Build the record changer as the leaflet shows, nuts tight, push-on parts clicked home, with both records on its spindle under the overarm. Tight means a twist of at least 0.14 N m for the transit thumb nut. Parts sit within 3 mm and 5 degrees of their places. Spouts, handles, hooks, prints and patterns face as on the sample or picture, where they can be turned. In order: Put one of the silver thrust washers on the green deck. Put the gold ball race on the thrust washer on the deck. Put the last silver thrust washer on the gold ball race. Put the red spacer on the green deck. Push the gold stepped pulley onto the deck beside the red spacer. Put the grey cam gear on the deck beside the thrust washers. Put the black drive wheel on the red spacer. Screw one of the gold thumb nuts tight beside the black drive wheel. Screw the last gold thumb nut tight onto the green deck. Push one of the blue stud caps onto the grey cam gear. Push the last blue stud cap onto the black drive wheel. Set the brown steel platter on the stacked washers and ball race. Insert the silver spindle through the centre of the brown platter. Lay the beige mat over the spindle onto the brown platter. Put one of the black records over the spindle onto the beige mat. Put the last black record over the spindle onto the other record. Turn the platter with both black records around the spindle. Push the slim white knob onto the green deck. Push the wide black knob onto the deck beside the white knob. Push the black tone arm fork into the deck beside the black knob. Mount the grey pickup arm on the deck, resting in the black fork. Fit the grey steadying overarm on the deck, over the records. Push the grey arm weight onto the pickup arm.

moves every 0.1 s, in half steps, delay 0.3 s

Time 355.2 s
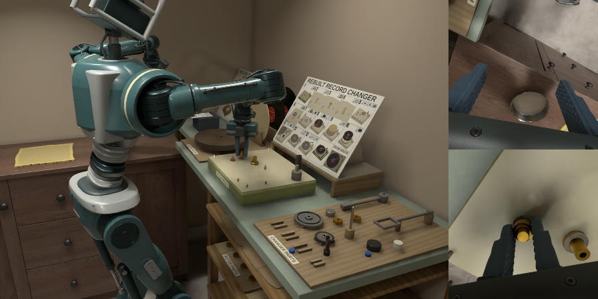C520 R518626581501600501597499475020e533547511 L423583638499600500421499439080e351544645

R500484500e498486501
hold
hold
hold
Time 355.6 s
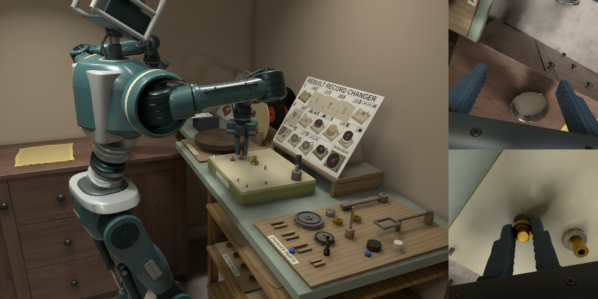C520 R517625581501600501597500475020e533546511 L424583638499600500421499439080e351544646

R500504500
R498512501
R498516501
R500516500
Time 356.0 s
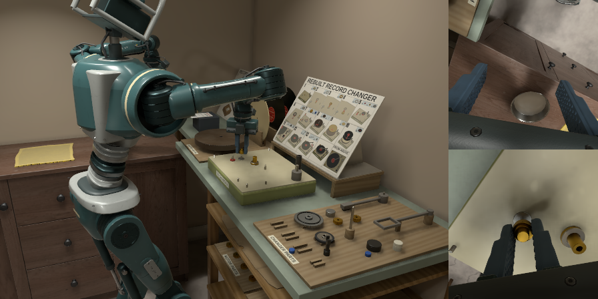C520 R518623581501600501597500475020e532545511 L424583638499600500421499439080e351544646

R500514500
R500512500
hold
hold
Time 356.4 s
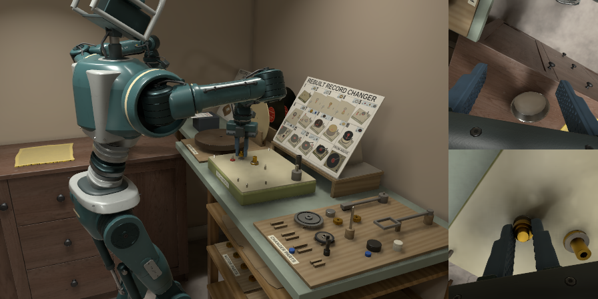C520 R517626581500600501597500475020e532546512 L424583638499600500421499439080e351544646

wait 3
R501500502
hold
hold
R501504502
R501510502
R501516502
R501518502
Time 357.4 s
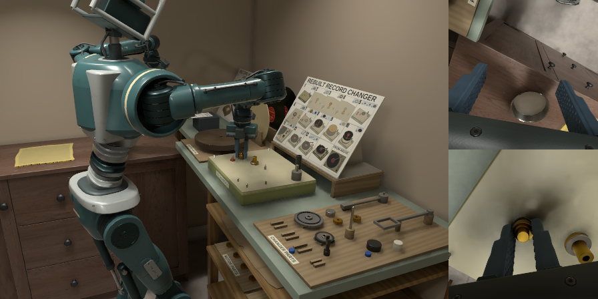C520 R517627581500600501597500475020e532547512 L423583638499600500421499439080e351544645

R501522502
R501526502
hold
hold
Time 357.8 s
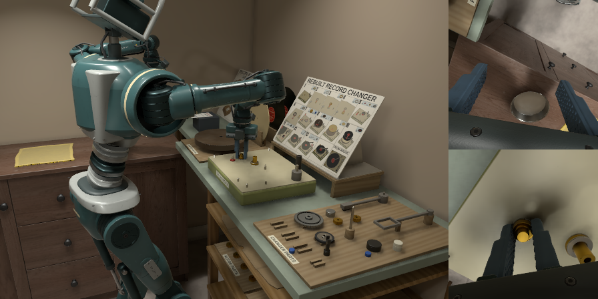C520 R517628581501600501597499475020e532548512 L423583638499600500421499439080e351544646

R501518502
R501510502
R501504502
R501498502
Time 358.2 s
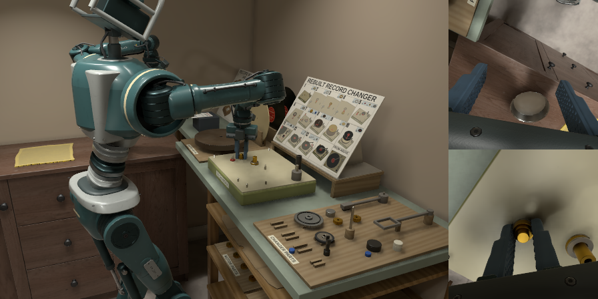C520 R517628581501600501597500475020e532548512 L423583638499600500421499439080e351544645

R501496502
hold
hold
R501496502500502500511
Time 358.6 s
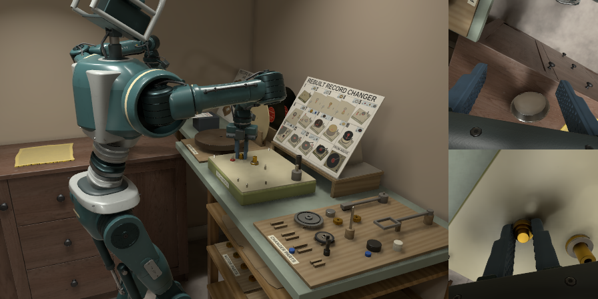C520 R517628581500600501597500475020e533548512 L423583638499600500421499439080e351544646

hold
R500500500
hold
R499490498
R501472497
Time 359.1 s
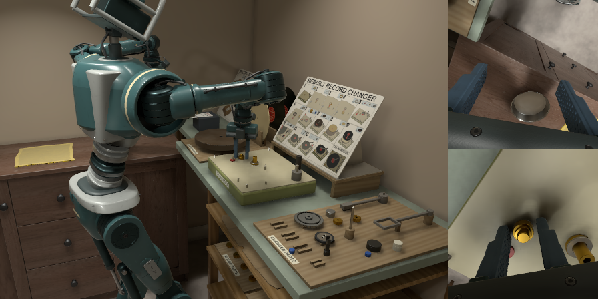C520 R517628581500600501597500474031e532548512 L423583638499600500421499439080e351544646

R511456480
R526452450
R539464418
R547484402e513484397
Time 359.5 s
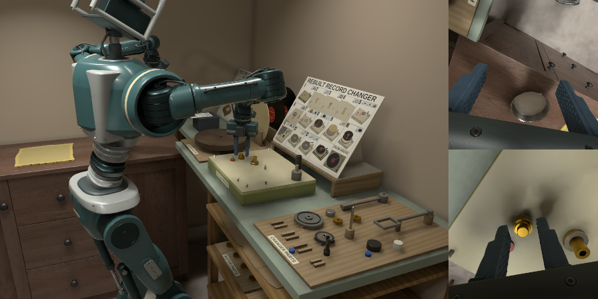C520 R517625581500600501597500474031e533546511 L424583638499600500421499439080e351544646

R551496396498500501540
R553500395498500501540
R552502393500500500540
R552502393500498500540
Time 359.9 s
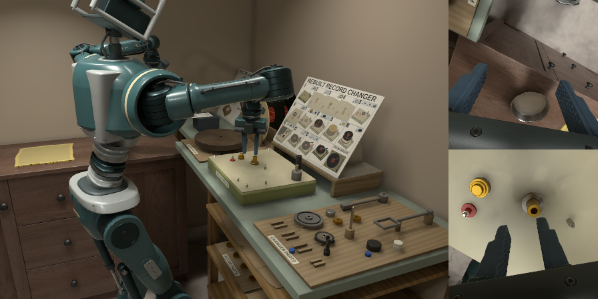C520 R526618564500600501597500474031e535542495 L424583638499600500421499439080e351544645

R552500393498500501540
R555500394498500501533
R553500395e465514406
R552500393e458518407
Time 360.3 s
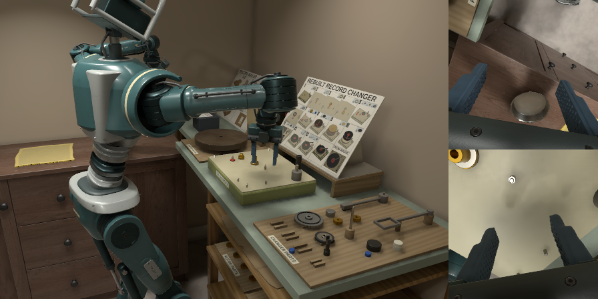C520 R537618541500600501597500475064e534544471 L424583638499600500421499439080e351544645

R552500393e456522417
R554502392e455526426
R553504395e456526438
R553506395e455522445
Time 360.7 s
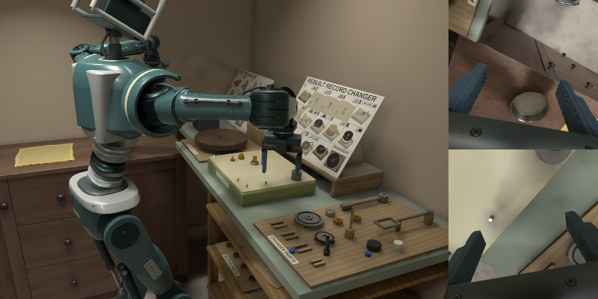C520 R548618519500600501597500474093e526547451 L423583638499600500421499439080e351544645

R549522405499500498500
R542546419
R528556443
R515544470
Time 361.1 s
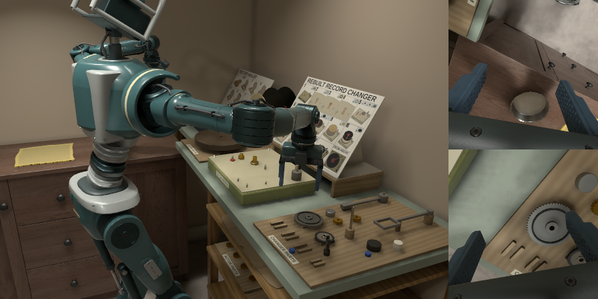C520 R559619496500600501597500474093e517553437 L423583638499600500421499439080e351544645

R504526490
hold
R501502502
R501500502
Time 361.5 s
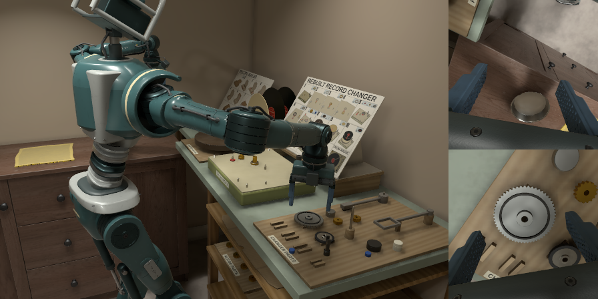C520 R564629486500600500597500474093e513555433 L424583638499600500421499439080e351544646

hold
R500508500
R503520501
R503530501
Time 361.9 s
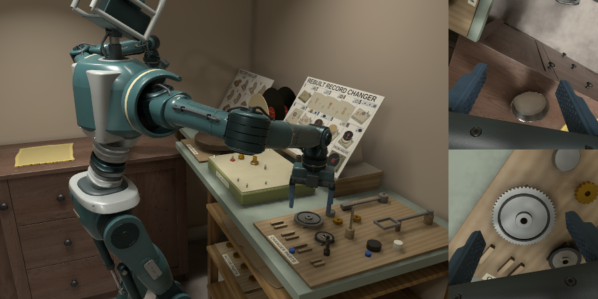C520 R564630486501600500597499474093e514555433 L424583638499600500421499439080e351544646

R501536502
R500530500
R500520500
R500510500
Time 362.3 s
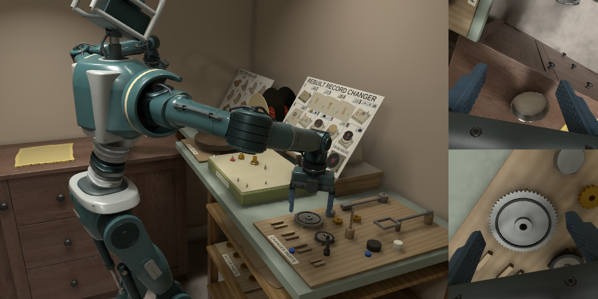C520 R564634486501600500597499474093e515555434 L424583638499600500421499439080e351544646

hold
hold
R500500500500500500460
R500500500500500500460
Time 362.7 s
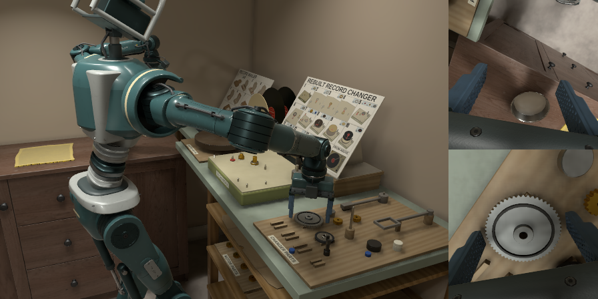C520 R564638486501600500597499474093e516556435 L424583638499600500421499439080e351544646

R500500500500500500460
R500500500500500500460
R500500500500500500490
R500500500500500500490
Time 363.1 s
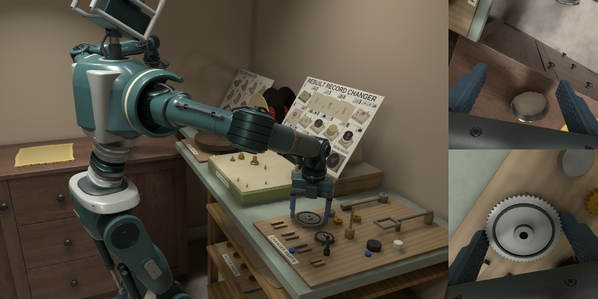C520 R564638486501600500597499474084e516556435 L423583638499600500421499439080e351544646

R500500500500500500490
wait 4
R497480508
R494458516
R488432533
R482416549
R474418567
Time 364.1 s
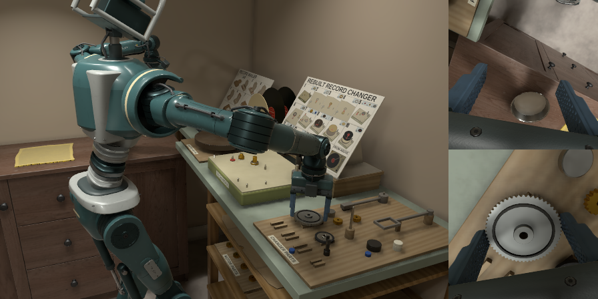C520 R564637487501600500597499474083e516556435 L424583638499600500421499439080e351544646

R471432580
R466456593
R462476601
R460492604e544476568
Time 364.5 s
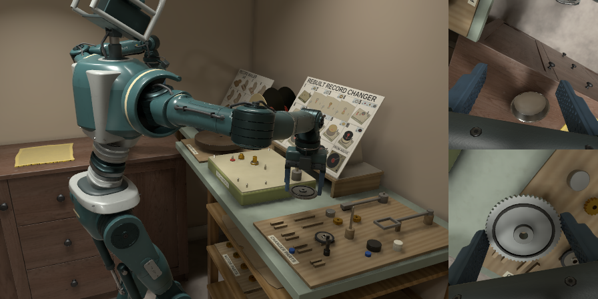C520 R559620499501600500597499474083e517554436 L423583638499600500421499439080e351544646

R460498606e542474573
R460500606e539478581
R460500604e534484585
R461498603e529484590
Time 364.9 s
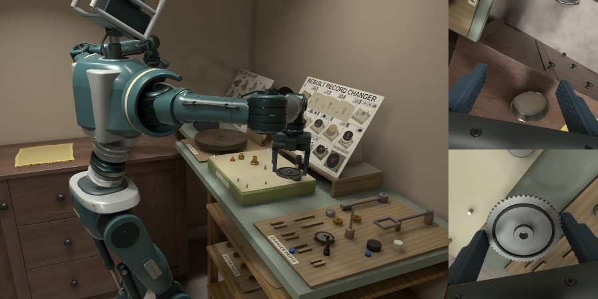C520 R553615517501600500597499474083e525549448 L424583638499600500421499439080e351543646

R461500603e524482598
R465508597
R470516582
R481522552
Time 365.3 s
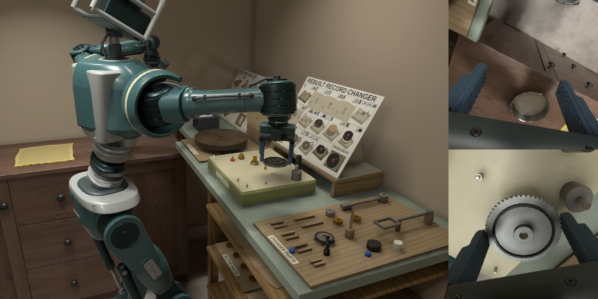C520 R544615542500600500597500474083e533545466 L424583638499600500421499439080e351544646

R490522524
R498514505
R500506500
hold
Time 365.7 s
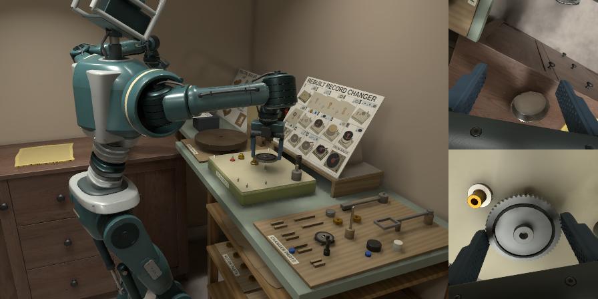C520 R538618556500600500597500474083e536544483 L424583638499600500421499439080e351544646

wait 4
R499498498
hold
hold
hold
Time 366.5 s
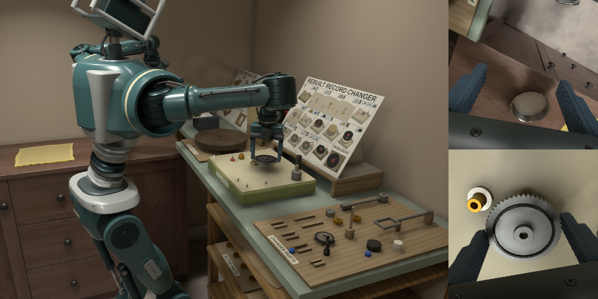C520 R538620557500600501597500474083e536545484 L424583638499600500421499439080e351544646

R501510502
R501520502
R500524500
R500520500
R500516500
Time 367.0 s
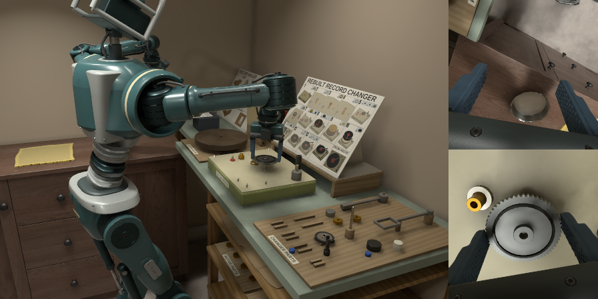C520 R538620557500600501597500474083e536546484 L423583638499600500421499439080e351544646

R500514500
R500508500
hold
hold
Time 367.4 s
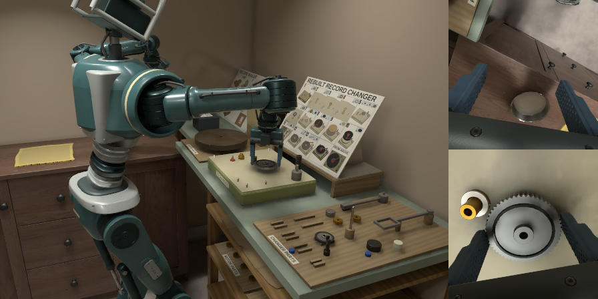C520 R538625557500600501597500474083e536548485 L424583638499600500421499439080e351544646

R500504500
R500510500
R500514500
R500512500
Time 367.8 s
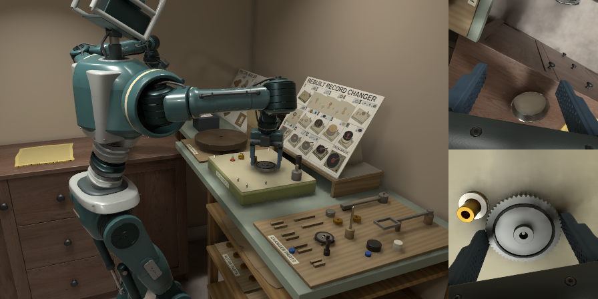C520 R538626557500600501597500474083e536548485 L424583638499600500421499439080e351544646

hold
R500502500
hold
hold
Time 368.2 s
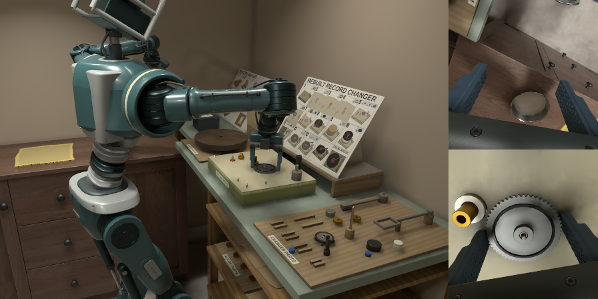C520 R538629557500600501597500474083e536549485 L424583638499600500421499439080e351544646

R500502500500500500510
R500502500500500500507
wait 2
R501488497
R501468493
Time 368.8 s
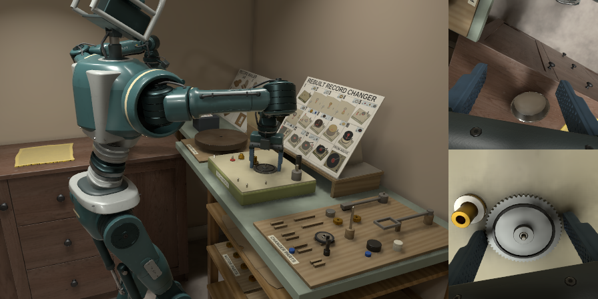C520 R538629557500600500597500474088e536550486 L423583638499600500421499439080e351544646

R511456469
R524460433
R533472403e483488405
R537488388
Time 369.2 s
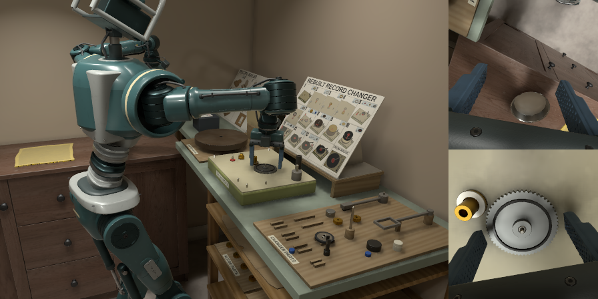C520 R539625556500600501597500474090e536548484 L424583638499600500421499439080e351544646

R539498383500500500473
R539502383
R539500383
R540500385
